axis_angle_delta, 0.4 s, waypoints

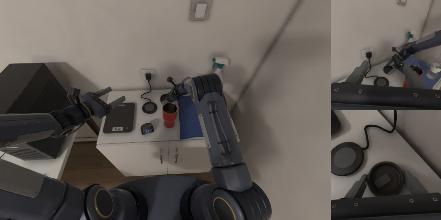R 678 -40 25, 30 53 -80, 87 -50 0, 80. L 474 188 297, 74 -63 -21, -65 -76 1, 78. Camera 47 -3 745, 60 -3 -80, -5 -100 0

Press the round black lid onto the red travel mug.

right position: -0.5 0.0 5.2; rotation: -0.33 0.11 -0.94 1.5; gripper: 7.1
